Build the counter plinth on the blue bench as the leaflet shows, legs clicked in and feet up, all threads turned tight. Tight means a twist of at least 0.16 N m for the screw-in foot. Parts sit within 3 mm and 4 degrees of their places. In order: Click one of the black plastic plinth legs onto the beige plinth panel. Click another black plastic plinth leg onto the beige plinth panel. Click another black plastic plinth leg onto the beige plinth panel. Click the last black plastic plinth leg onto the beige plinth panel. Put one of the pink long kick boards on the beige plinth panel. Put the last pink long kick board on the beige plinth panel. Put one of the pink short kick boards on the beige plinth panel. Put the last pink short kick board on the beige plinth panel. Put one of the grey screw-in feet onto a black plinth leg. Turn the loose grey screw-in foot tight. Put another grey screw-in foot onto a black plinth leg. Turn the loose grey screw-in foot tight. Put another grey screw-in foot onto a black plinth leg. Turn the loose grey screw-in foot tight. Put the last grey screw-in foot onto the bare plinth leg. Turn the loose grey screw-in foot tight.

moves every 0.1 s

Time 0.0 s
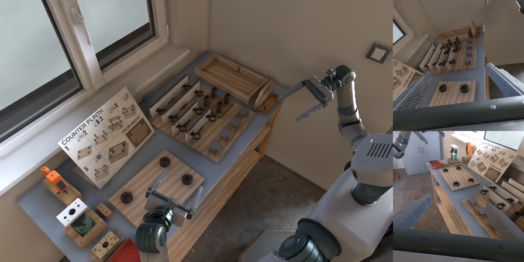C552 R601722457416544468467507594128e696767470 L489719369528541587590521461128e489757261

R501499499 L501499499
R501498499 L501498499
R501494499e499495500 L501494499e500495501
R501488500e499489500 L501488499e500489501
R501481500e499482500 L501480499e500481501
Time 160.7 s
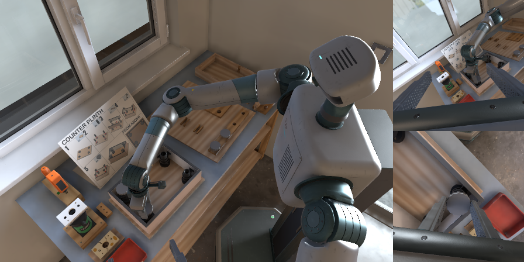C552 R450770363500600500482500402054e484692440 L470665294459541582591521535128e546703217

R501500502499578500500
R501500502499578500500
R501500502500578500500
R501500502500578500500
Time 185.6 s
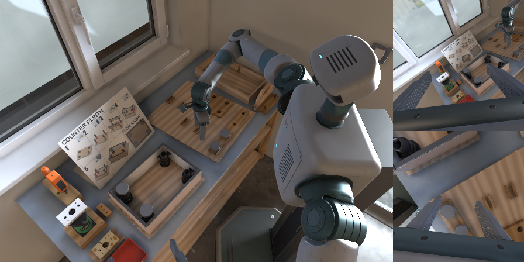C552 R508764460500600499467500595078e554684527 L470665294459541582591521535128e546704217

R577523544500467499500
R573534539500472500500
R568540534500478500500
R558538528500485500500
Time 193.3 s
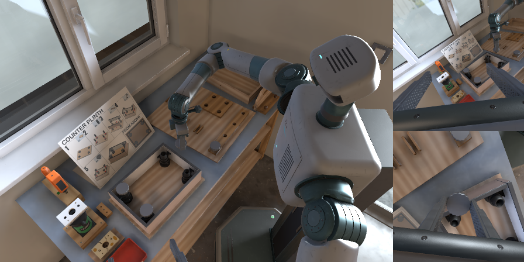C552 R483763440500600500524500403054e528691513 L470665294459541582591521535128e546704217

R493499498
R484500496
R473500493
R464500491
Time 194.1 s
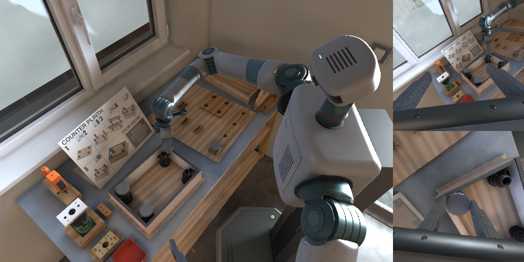C552 R468764436500600500524500403054e518693504 L470665294459541582591521535128e546704217

R484513496
R492513498
R497512500
R499510500500503501500
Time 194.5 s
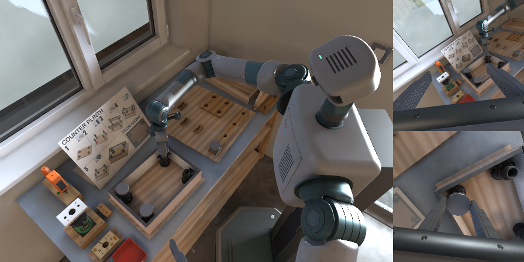C552 R462768435500600500524500403054e516695501 L470665294459541582591521535128e546704217

R501507500500523500500
R501504500499547500500
R501501500499566500500
R501500500499575500500
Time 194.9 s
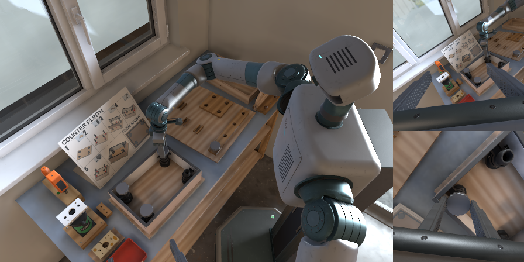C552 R462770435500600499487499401054e517698500 L470665294459541582591521535128e546704217

R501500500500578500500
R501500500500579500500
R501500500499580500500
R501500500499580500500
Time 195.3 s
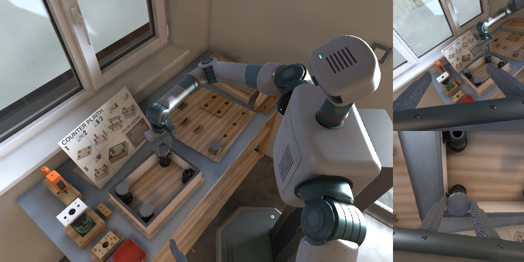C552 R462770434499600500418500443054e518703499 L470665294459541582591521535128e546704217

R501500500499580500500
R501500500499580500500
R501500500499580500500
R501500501499580500500
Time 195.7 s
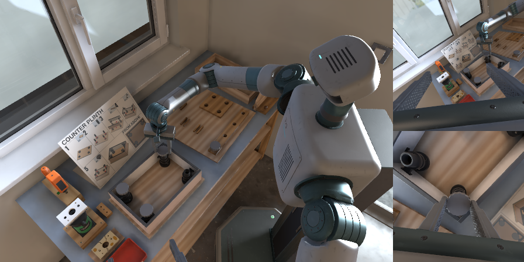C552 R462770434499600500403499525054e520708497 L470665294459541582591521535128e546704217

R501500501499580500500e507523488
R501500501499580500500
R501500501499580500500
R501500501499580500500
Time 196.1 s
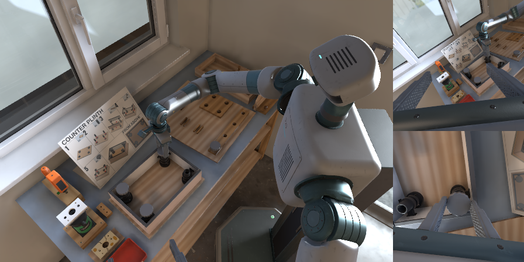C552 R461771434500600500456500590054e522715493 L470665294459541582591521535128e547704217

R502500501499580500500
R502500501499580500500e508527482
R502500501499579500500
R502500500499579500500
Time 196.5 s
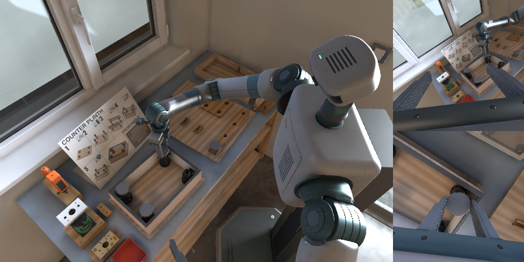C552 R461771435500600500539500592054e525723488 L470665294459541582591521535128e546704217

R502500500499580500500
R502500500499580501500
R502500500499580501500
R502500500499576501500e507520478
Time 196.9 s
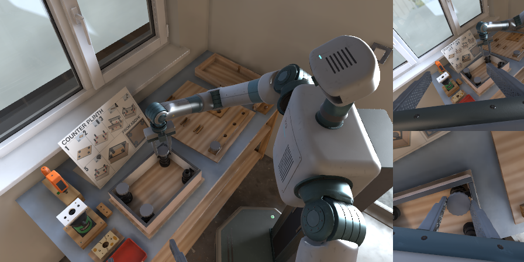C552 R462771435500600500595500531054e527731481 L470665294459541582591521535128e546704217

R502500500499556501500
R502500500499533501500
hold
hold
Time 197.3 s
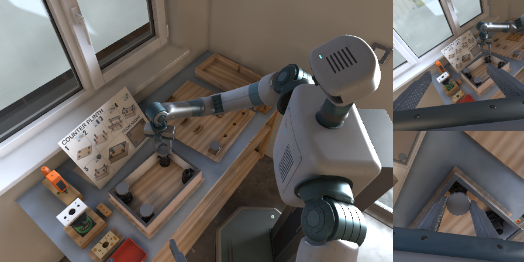C552 R462771435500600500599500483054e529735477 L470665294459541582591521535128e547704217

hold
hold
R501499501500500500500
hold
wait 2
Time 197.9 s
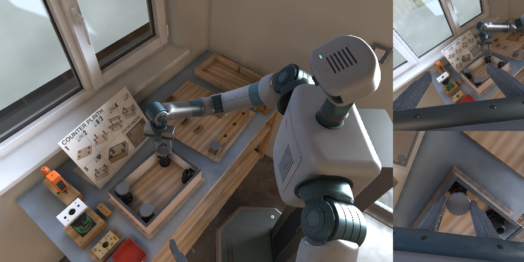C552 R462771435500600500598500481054e529735477 L470665294459541582591521535128e547704217

R501499501500500500518
hold
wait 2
R501499500500498500500
R500499500500480501500e493479522
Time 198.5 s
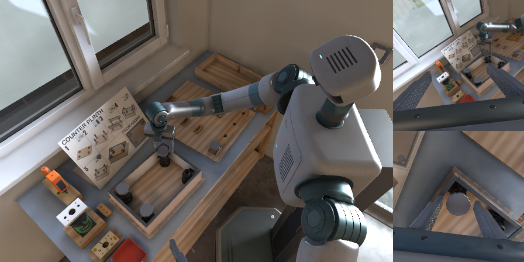C552 R462771435500600500598500481072e529735477 L470665294459541582591521535128e546704217

R500499499500458501500e485456542
R501499501500439501500e483447547
R502500502500428500500
R503500502499423499500
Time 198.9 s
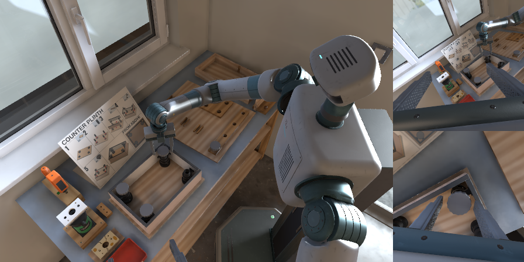C552 R461771434499600501595500532072e524722489 L470665294459541582591521535128e546704217

R502499501499421499500
R501499500499421500500
R501499500499421500500
R501499500499420500500
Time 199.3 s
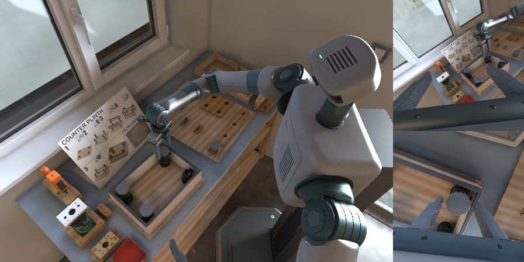C552 R462771434500600500538500593072e522713494 L470665294459541582591521535128e546704217

R501499500500420500500
R501499501500420501500
R501499500500421501500
R502499500500421500500
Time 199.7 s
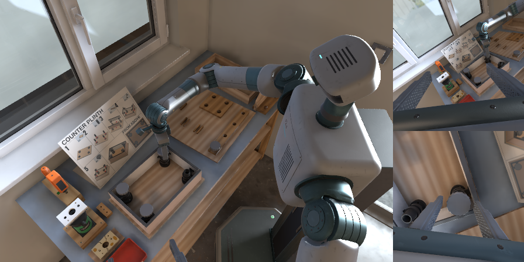C552 R462771434500600500464500593072e519707497 L470665294459541582591521535128e546704217

R502499500500421500500
R502499500500420500500
R501499501500420500500
R501499501500420500500
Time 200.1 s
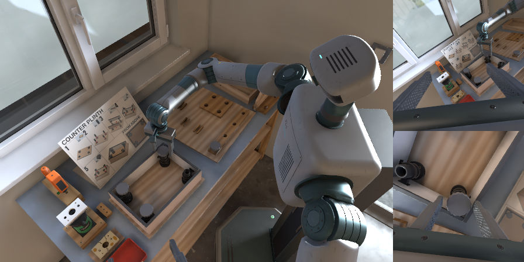C552 R462771434499600500403499524072e518701499 L470665294459541582591521535128e547704217

R502499501500420500500
R502499501500421500500
R502499501500421500500
R501499501500421500500
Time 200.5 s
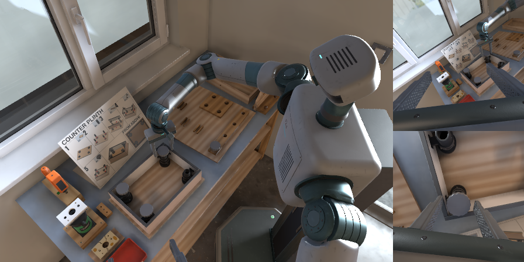C552 R462771434499600500418499443072e516696500 L470665294459541582591521535128e547704217

R501499501500421500479
R501499501500437500500
R501498501500460500500
hold
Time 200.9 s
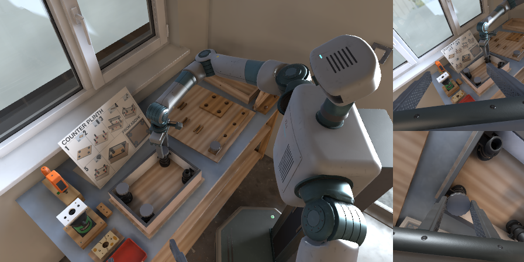C552 R462771434500600499476499403054e515693501 L470665294459541582591521535128e547704217

R501499500500494500500
R501499500500515500495
R501499500500540500500
R501499500500562500500
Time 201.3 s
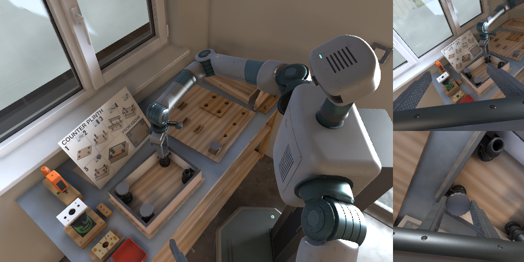C552 R462771434500600500468500405054e515693501 L470665294459541582591521535128e547704217

R501499500500574500500
R500499500500578500500
R500499500500579500500
R500499501499579500500
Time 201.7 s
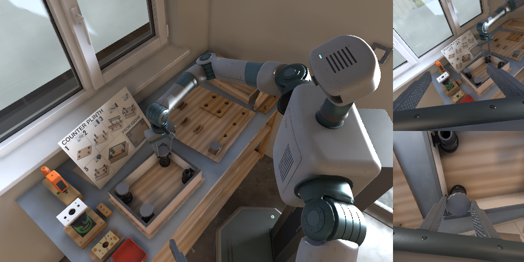C552 R462771434500600500410500457054e516698500 L470665294459541582591521535128e547703217

R501499501499579500500
R501499501499580500500
R501499501499580500500
R501499501499580500500
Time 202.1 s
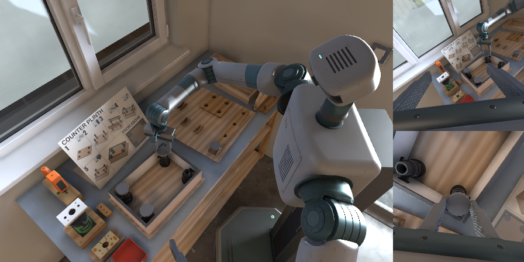C552 R462771434499600500408499540054e518703499 L470665294459541582591521535128e547703217

R501499501499580500500
R502499501499580499500
R502499501499580499500
R502499501499580500500
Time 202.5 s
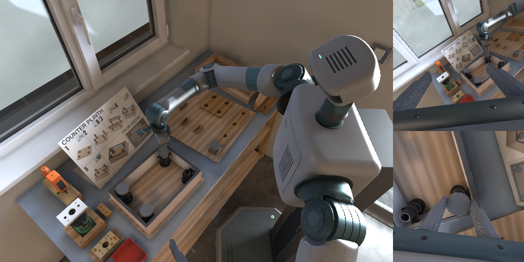C552 R461771434499600500470500595054e520708497 L470665294459541582591521535128e547704217

R502499501499579500500
R502499501499579500500
R503499500499580500500
R503499500499580500500
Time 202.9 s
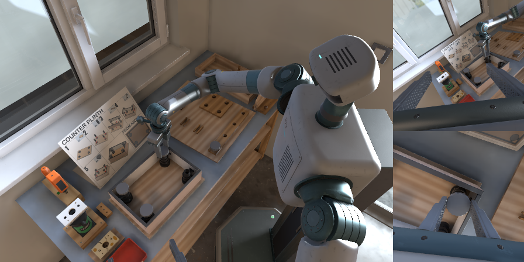C552 R461771435500600500552500585054e522715494 L470665294459541582591521535128e547704217

R503499500499580500500
R503499500499579500500
R502499500499579500500
R502499500499563500500
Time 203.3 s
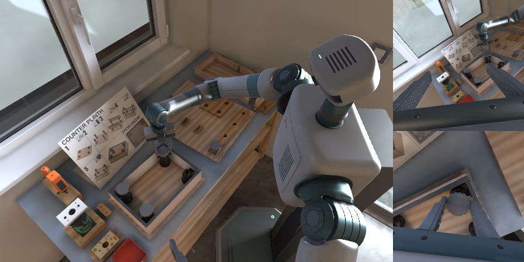C552 R462772435500600500599500516054e525722489 L470665294459541582591521535128e547703217

R502499499499540501500
hold
hold
hold
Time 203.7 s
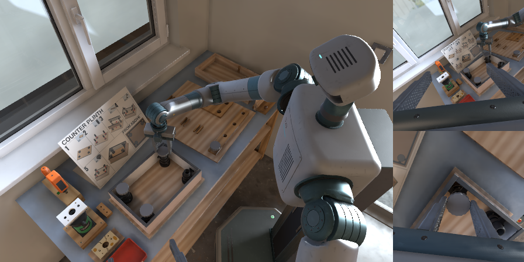C552 R462772435500600500598500481054e526725487 L470665294459541582591521535128e547703217

hold
R501499500500499501518
hold
R501499500
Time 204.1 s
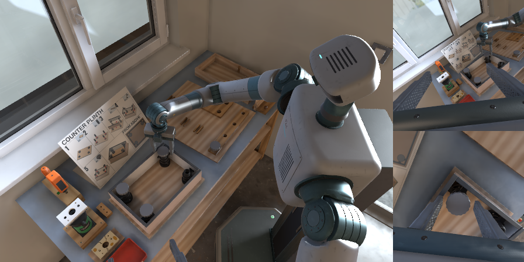C552 R462771435500600500598500481072e526725487 L470665294459541582591521535128e547704217

R501499500500483500500
R501500500500460500500
R500499501500438500500
R500499501500426500500
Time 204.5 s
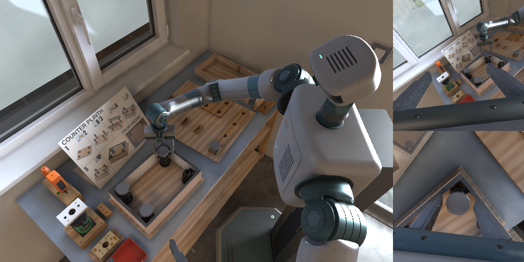C552 R462772435500600500599500513072e525722489 L470665294459541582591521535128e547704217

R501499501499422500500
R501499501499421500500
R501499500499421500500
R501499500500421500500
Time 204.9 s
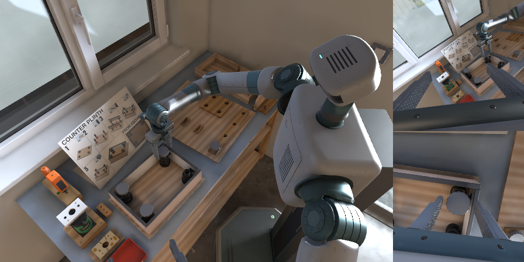C552 R462772435500600500557500583072e522715494 L470665294459541582591521535128e547704217

R501499500500421500500
R501499500500420500500
R501499500499420500500
R501499500499420500500
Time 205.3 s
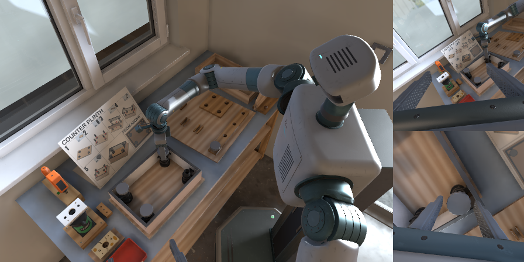C552 R462772434500600500475500597072e520708496 L470665294459541582591521535128e547704217

R501499500499421500500
R501499501500421501500
R501499501500421501500
R502499500500420500500
